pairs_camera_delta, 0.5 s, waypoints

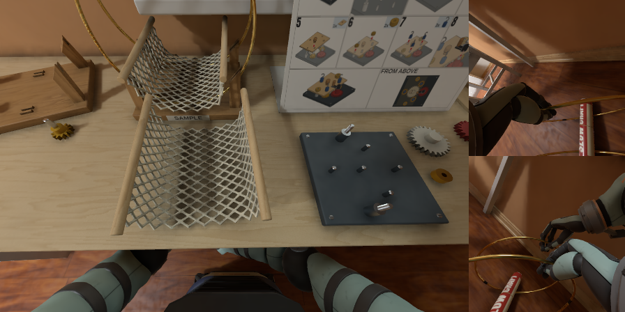R -111 249 755, -23 29 93, -18 -95 25, 0, tips 11 47 100, 17 35 102, 3 38 105. L -135 184 797, 14 57 81, 89 29 -35, 0, tips 9 -42 102, 17 -41 105, 3 -44 106. Base. Head 0 32. Camera 1064, 0 -49 -87

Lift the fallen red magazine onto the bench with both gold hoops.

R: position x=+0 y=+0 z=-1 thumb thumb_x=+5 thumb_y=+13 thumb_z=-7 index index_x=-1 index_y=-9 index_z=-5 middle middle_x=+2 middle_y=-7 middle_z=-4 | L: position x=-1 y=-5 z=+1 rotation rx=+1.4 ry=-0.9 rz=+0.5 thumb thumb_x=-2 thumb_y=-11 thumb_z=-5 index index_x=-1 index_y=+6 index_z=-2 middle middle_x=+1 middle_y=+7 middle_z=-4 | base forward=+0 left=+0 turn_left=+0.0 | head pan=+0.1 tilt=+0.1
